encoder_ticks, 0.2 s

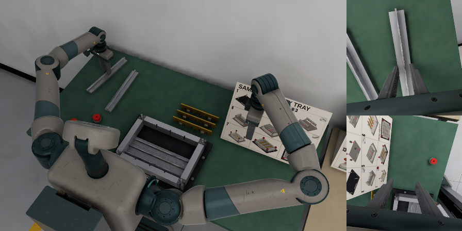R joints 118 63 -94 111 -70 105 -40, 505 -379 327, 0 0 -100, -100 0 0, 60. L joints 89 45 -104 54 -82 78 -2, 732 500 40, 0 0 -100, 18 98 0, 30. Torso joints 668. Base. Camera -267 -461 1455, 51 28 -81, 44 -90 -3
3394,2763,982,3305,1251,3245,1593,60,3061,2554,862,2662,1117,2932,2029,30,668,0,0,2048

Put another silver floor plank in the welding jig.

3394,2763,982,3305,1251,3245,1593,60,3045,2551,863,2656,1114,2915,2028,30,668,0,0,2048
